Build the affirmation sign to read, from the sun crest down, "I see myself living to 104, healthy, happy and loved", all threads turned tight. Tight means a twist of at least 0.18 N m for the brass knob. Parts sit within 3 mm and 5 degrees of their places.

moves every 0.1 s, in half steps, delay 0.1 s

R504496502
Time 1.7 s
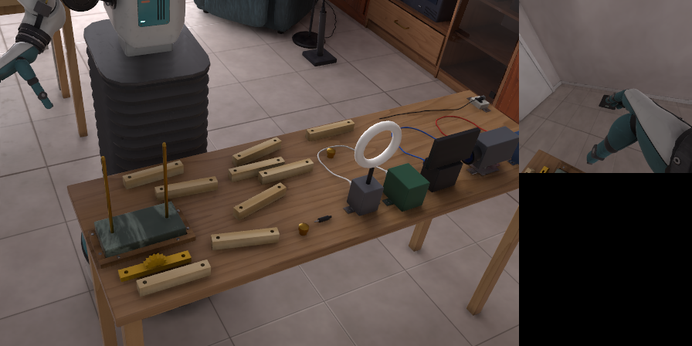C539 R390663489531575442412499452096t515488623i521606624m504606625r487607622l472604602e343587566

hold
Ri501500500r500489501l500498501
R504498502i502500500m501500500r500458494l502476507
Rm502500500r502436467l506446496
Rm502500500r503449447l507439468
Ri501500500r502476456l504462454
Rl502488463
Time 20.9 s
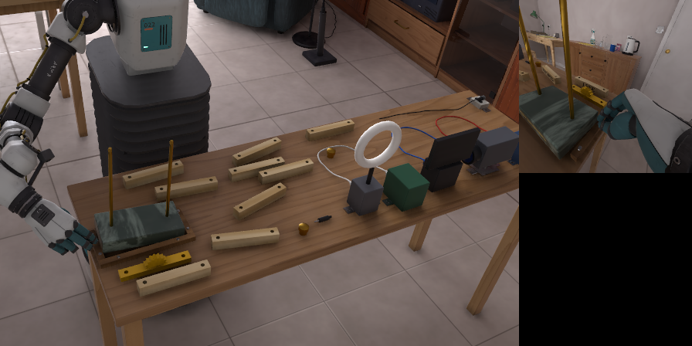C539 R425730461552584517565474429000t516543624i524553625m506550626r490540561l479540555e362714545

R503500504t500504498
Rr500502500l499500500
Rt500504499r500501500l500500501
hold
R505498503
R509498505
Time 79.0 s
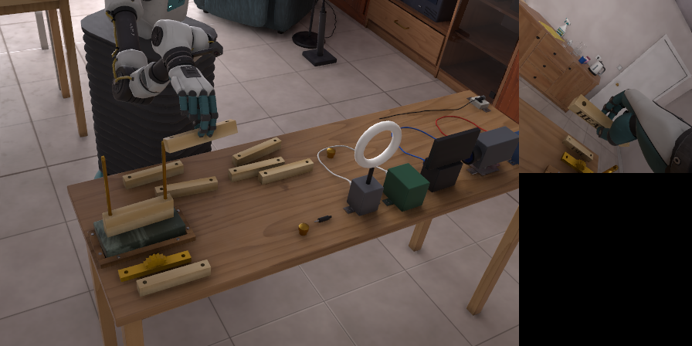C539 R481669489510588454548455425019t514531625i522566625m502566624r490540566l478539560e432695574

R389474470532504521500
R392482473532502521500
R404488477529502517500
R423496483524502515500
R453504491515502510500
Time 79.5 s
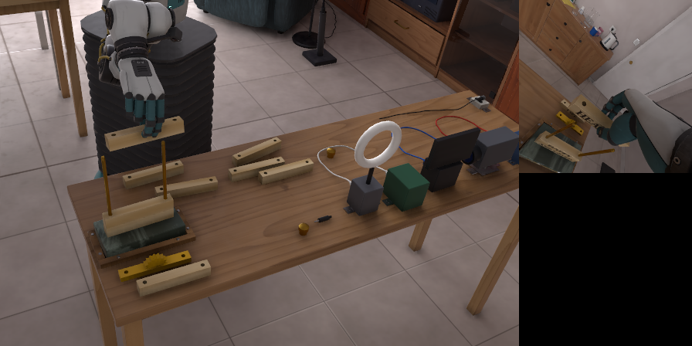C539 R453665482492598481551487415019t514531625i522566625m502566624r490540566l478539560e426675566

R480510499
R494512503
R498512504
hold
hold
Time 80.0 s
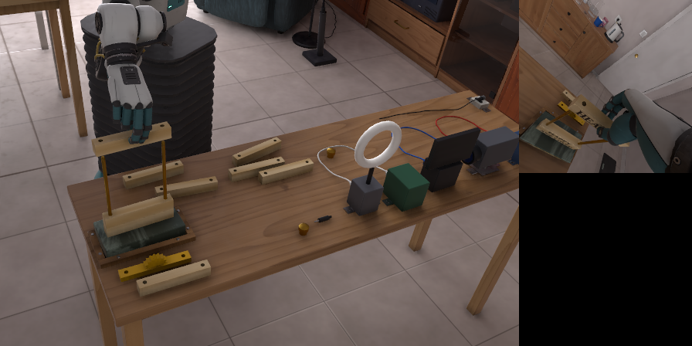C539 R450669482490598484551491415019t514531625i522566625m502566624r490540566l478539560e424675566

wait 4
R500494504
hold
hold
hold
R500498504504500502500
R500502504507500504500
R502506505
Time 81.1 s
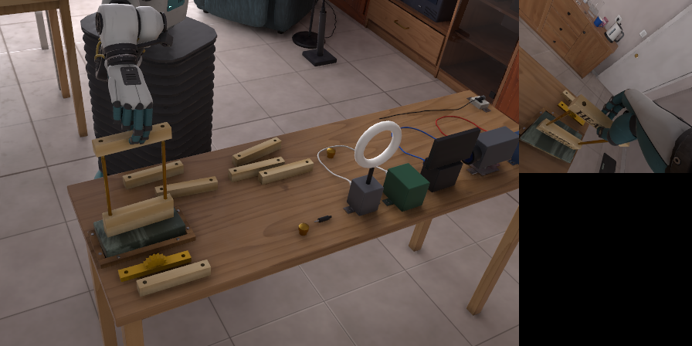C539 R451669482490598484551492414019t514531625i522566625m502566624r490540566l478539560e424675566

R499510506
R497510505
R498510504
R500508504
R500508504
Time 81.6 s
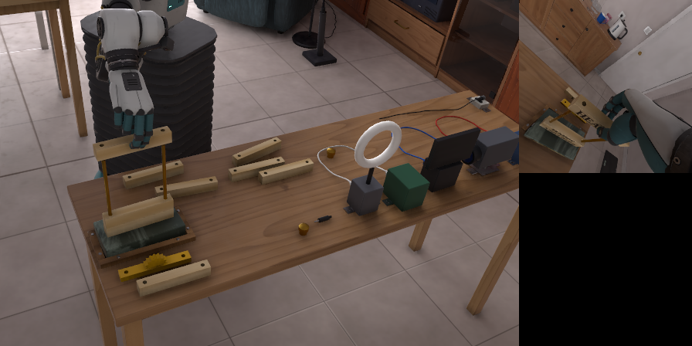C539 R451672482488598487551494414019t514531625i522566625m502566624r490540566l478539560e424676566

R500504504
R503500504
R501496503500500500500
R498496499
R496496503
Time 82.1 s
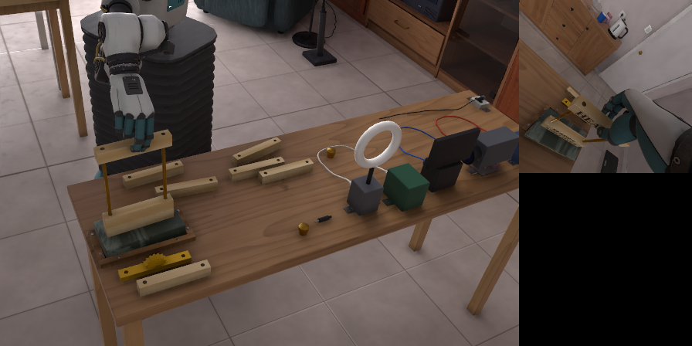C539 R451674482488598487551495414019t513531625i522566625m502566624r490540566l478539560e423678566

R495496506
R497500505
R500502504
R503500504
hold
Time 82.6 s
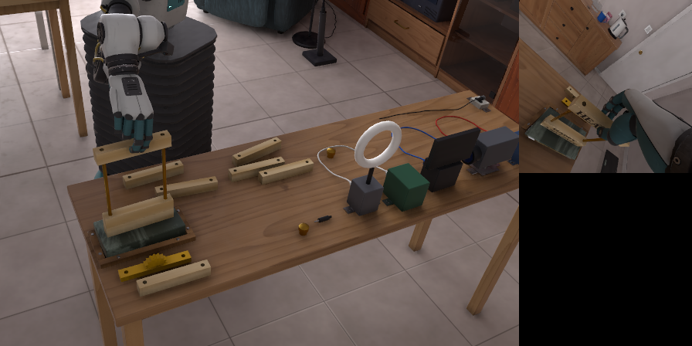C539 R451675482488598487551495414019t514531625i522566625m502566624r490540566l478539560e423678566

hold
hold
R500508504
R501524503500502500500
R499542502
R499554502
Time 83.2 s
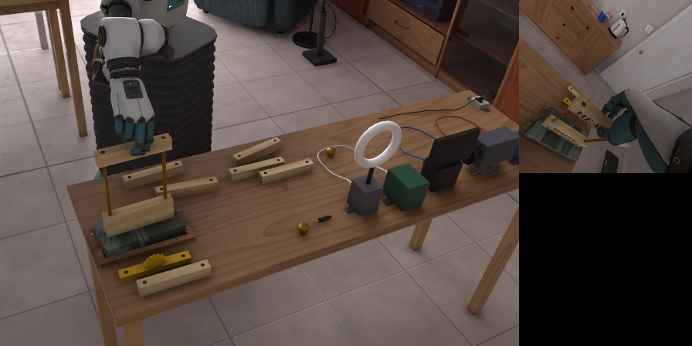C539 R451677482488598487551495414019t513531625i522566625m502566624r490540566l478539560e421680566

R499560502
R499562502
R500562504
R500564504
R501564503
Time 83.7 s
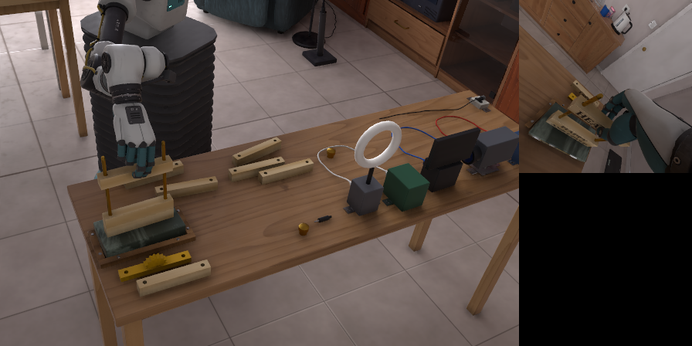C539 R451692482488598487550495414019t513531625i522566625m502566624r490540566l478539560e413688569

R501562503
R501558503
R499554502
R499540502
R501524503
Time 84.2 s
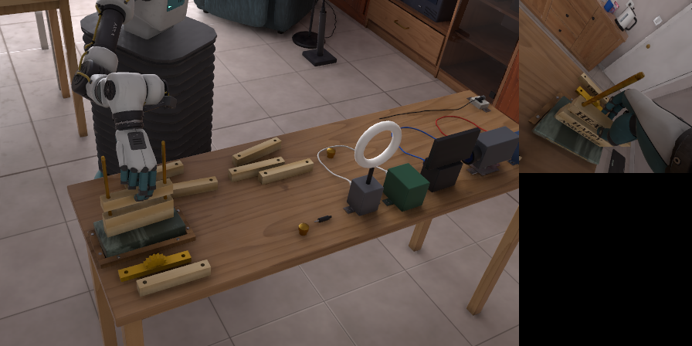C539 R451708482488598487550495414019t513531625i522565625m502566624r490540566l478539560e407694572

R501508503
hold
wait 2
Rt500512497i500495499m500496499
R500494504t500504499i500498499m500498499
Rt500499500i500501500m500501500
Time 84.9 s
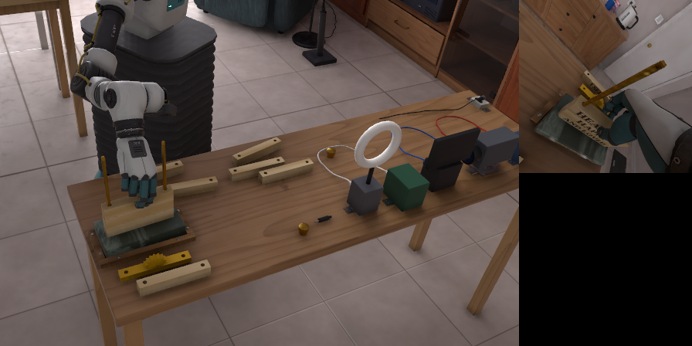C539 R451712482488598487550495414020t513531625i522565625m502566624r490540566l478539560e406696572

Rt500497500i500503500m500503500
Rt500495500i500505500m500505500
Rt501488499i501509500m501510501
Rt502491499i501505500m503506501
Rt502495499i501501500m503501501
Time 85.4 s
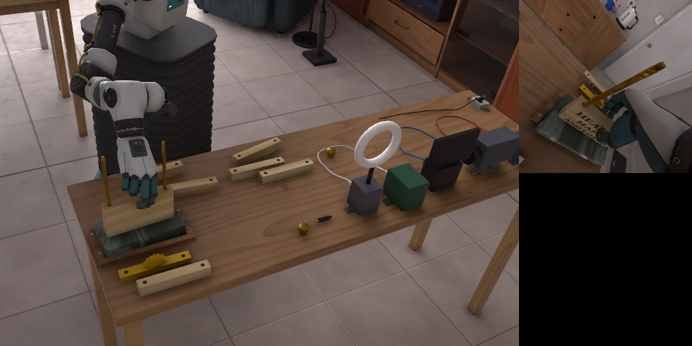C539 R451712482488598487550495414036t513522625i522573625m502574625r490540566l478539560e406696572

Ri501499500m503498500
R497496501t501501500m502498500
Rt500501500
hold
hold
R498480504t500503500m500499500
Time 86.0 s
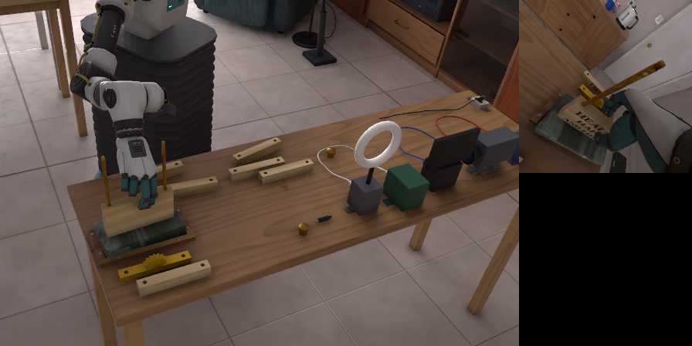C539 R451712482488598487550495414037t515520624i523573625m506573625r490540566l478539560e406695572

R500462504t501508499i500498500m500497500r500500498l501501498
R505434507498500499500t500502500i500500501m500499500r499500500l501500500
R510412512496500495500t500498500m500501500
R516398517492500494500r500500501l500500501
R520390522490500493500
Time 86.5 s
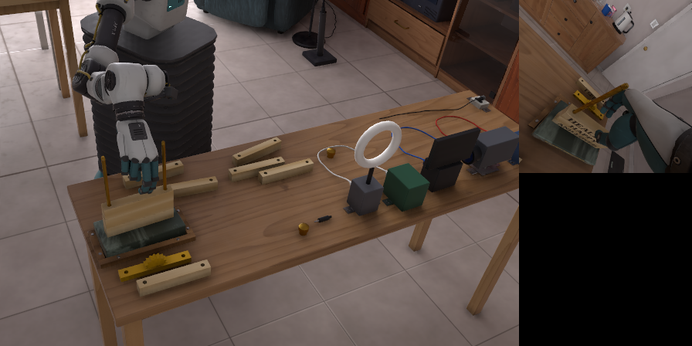C539 R452699483490598485550492414034t515523624i523573626m506572625r490540566l479539560e408692571

R527390525491500491500
R533392528489500490500
R543400534488498489500
R550410542489496487500
R564444551490492488500
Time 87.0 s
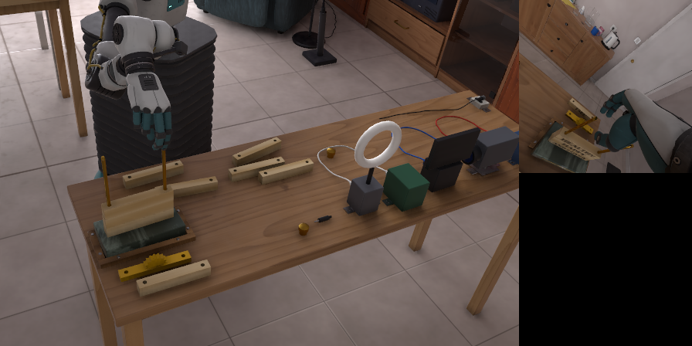C539 R463671490500597475550479416036t515521624i523573626m506573625r490540566l479539560e419686568

R572484557490490488500
R573530558494488490500
R566558555497488492500
R558576553502488496500
R554580553502490496500
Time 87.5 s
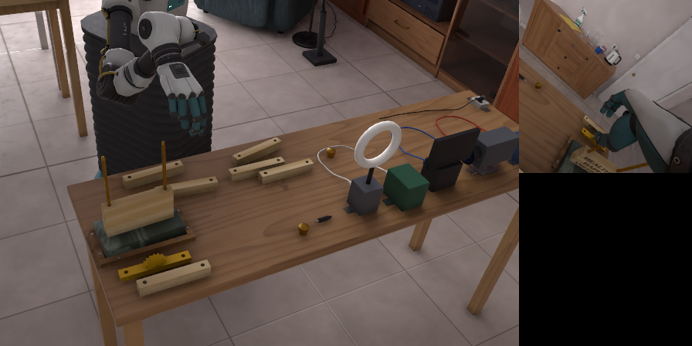C539 R480679503509595472556472422036t515521624i523573626m506573625r490540566l479539560e422697574

R553580554503490499500
R552580556504490500500
R551576558506492501500
R551576562508492502500
R550568569508494502500
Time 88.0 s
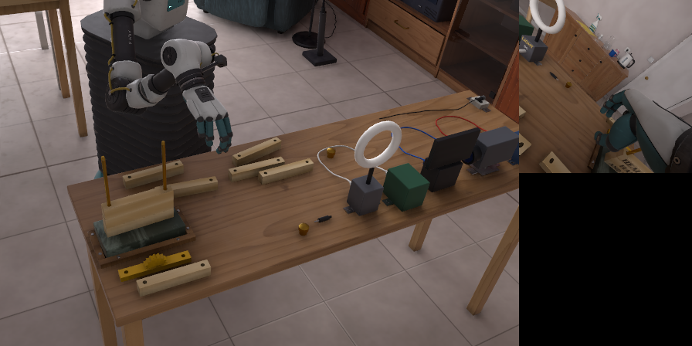C539 R492698515511596476561474425036t515521624i523573626m506573625r490540566l479539560e425709582

R550564573510494503500
R553556581511496506500
R551546585511496506500
R551538589511498506500
R549532593512500506500
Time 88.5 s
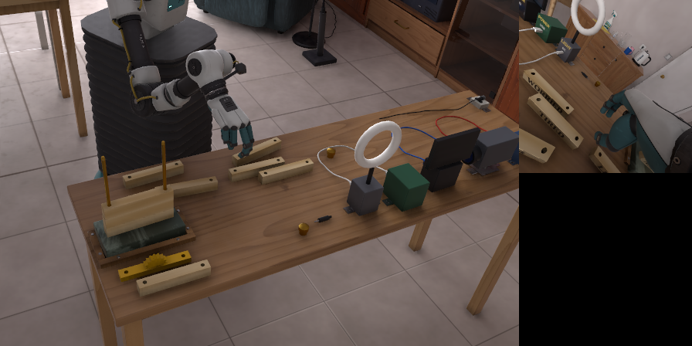C539 R506714537508599485565484426036t515521624i523573626m506573625r490540566l479539560e441722602

R550526595514500507500
R549520597514502507500
R545518595514502507500
R540516588514502507500
R530514568511502506500
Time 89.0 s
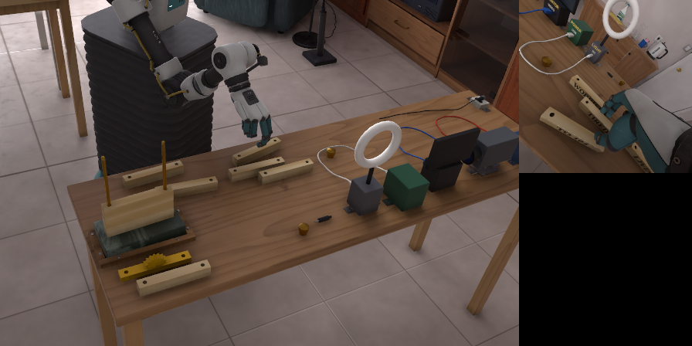C539 R516720558503600496564495424036t515521624i523573626m506573625r490540566l479539560e456724620

R518512543507502504500
R507506522
hold
hold
hold
hold
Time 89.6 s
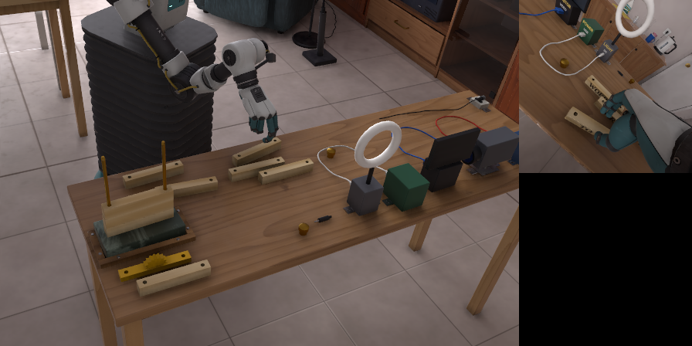C539 R519722566500600500564500423036t515521624i523573626m506573625r490540566l479539560e461723629

hold
R502496501
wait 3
R500510500
R502526501
R502544501
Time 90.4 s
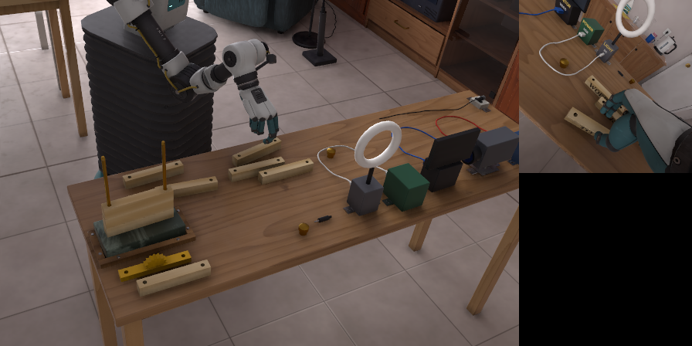C539 R520724566500600500564500423036t515521624i523573626m506573625r490540566l479539560e461723629

R502550501
R501544503
R500530504
R498516504
R499504502
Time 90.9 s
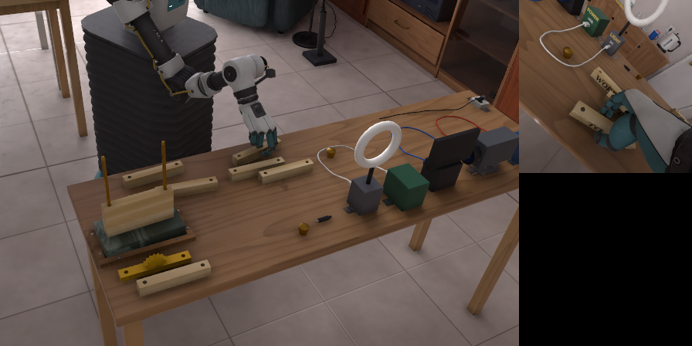C539 R520735566500600500564500423036t515521624i523573626m506573625r490540566l479539560e456727632

hold
hold
Rt500507501i498497501m498496501
Rt500509500i499494499m498494499
Rt500509500i499493499m498494499
Rt501511499i500492498m499493498
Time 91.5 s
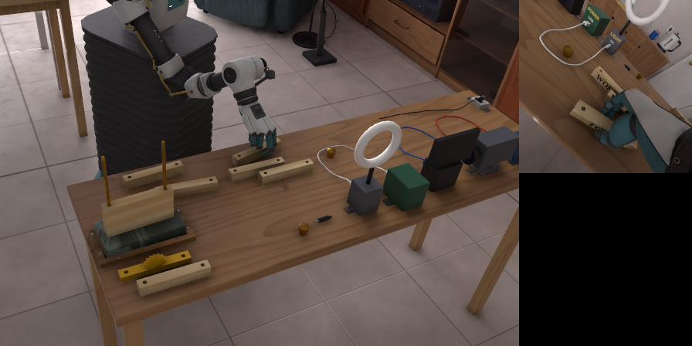C539 R520735566500600500564500423026t515528625i522569626m504568625r490540566l479539560e456727631

Rt502511499i500494499m500494499
Rt501513497i500494498m500494498
Rt501514497i499493498m500493497
Rt500514497
Rt499514496
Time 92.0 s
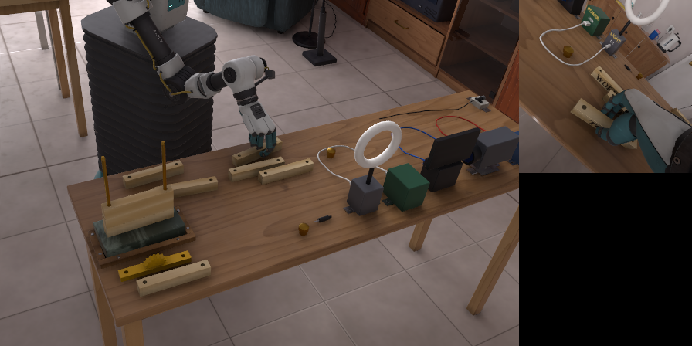C539 R520735566500600500564500423019t515531625i522566625m504565624r490540566l479539560e456727631

Rt498515496
hold
hold
R499480502
R498462499
